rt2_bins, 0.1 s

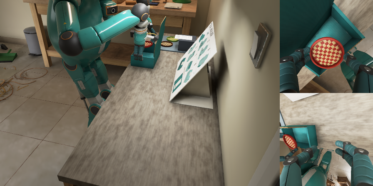R 390 -243 946, -5 38 -92, -1 -92 -38, 47, tips 0 -33 145, 12 31 146, -12 32 147. L 359 -6 910, 8 -1 -100, -78 -62 -6, 84, tips 0 53 146, 12 -48 146, -12 -48 146. Base. Camera 610 -1202 1383, -18 80 -57, 97 24 2

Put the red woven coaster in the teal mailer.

0 128 128 128 128 128 128 160 128 128 128 128 128 128 128 128 128 129 128 117 128 130 128 117 128 121 128 128 133 128 128 134 128 128 128 128
